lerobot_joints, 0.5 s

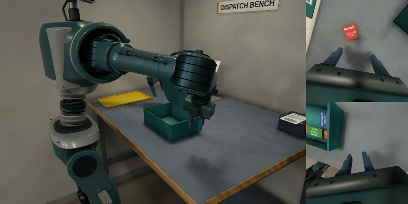R joints 79 72 -99 118 86 -60 18, 383 -264 122, 7 27 -96, 45 -87 -21, 31. L joints 85 50 -105 86 84 -58 -27, 544 285 103, 21 -8 -97, -89 -42 -16, 85. Torso joints 478. Base. Camera -159 -906 519, 46 83 -33, 87 -49 -3
{"right_j1.pos": 78.7, "right_j2.pos": 72.5, "right_j3.pos": -99.1, "right_j4.pos": 117.9, "right_j5.pos": 85.8, "right_j6.pos": -60.0, "right_j7.pos": 17.9, "right_grip.pos": 28, "left_j1.pos": 84.5, "left_j2.pos": 50.1, "left_j3.pos": -105.4, "left_j4.pos": 86.1, "left_j5.pos": 83.6, "left_j6.pos": -57.7, "left_j7.pos": -27.1, "left_grip.pos": 77, "t1.pos": 478.4, "forward.pos": 0.0, "left.pos": 0.0, "turn_left.pos": 0.0}

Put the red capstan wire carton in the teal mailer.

{"right_j1.pos": 78.5, "right_j2.pos": 72.4, "right_j3.pos": -99.2, "right_j4.pos": 117.9, "right_j5.pos": 85.7, "right_j6.pos": -59.9, "right_j7.pos": 17.9, "right_grip.pos": 28, "left_j1.pos": 78.9, "left_j2.pos": 36.9, "left_j3.pos": -101.2, "left_j4.pos": 62.8, "left_j5.pos": 93.7, "left_j6.pos": -55.3, "left_j7.pos": -13.1, "left_grip.pos": 77, "t1.pos": 479.7, "forward.pos": 0.0, "left.pos": 0.1, "turn_left.pos": 0.0}
